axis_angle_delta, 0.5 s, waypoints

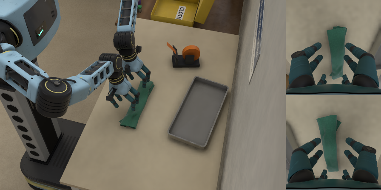R 444 -63 61, 24 -2 -97, -96 11 -24, 60, tips 19 -38 131, 19 38 131, -19 38 131, -19 -38 131. L 454 63 62, 23 -1 -97, 97 -11 23, 58, tips 19 37 131, 19 -37 131, -19 -37 131, -19 37 131. Base. Camera 750 -859 1145, -18 61 -77, 96 28 0

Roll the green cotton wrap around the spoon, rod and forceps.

right position: 3.6 -3.1 1.4; rotation: 0.03 0.97 0.22 14.3; gripper: 6.0; thumb: 0.0 0.0 0.0; index: 0.0 0.0 0.0; middle: 0.0 0.0 -0.1; ring: 0.0 0.0 0.0
left position: 3.6 1.3 1.4; rotation: 0.04 0.97 0.22 13.8; gripper: 5.9; thumb: 0.0 0.0 0.0; index: 0.0 -0.1 0.0; middle: 0.0 -0.1 0.0; ring: 0.0 0.1 0.0
base: 0.0 0.0 0.0
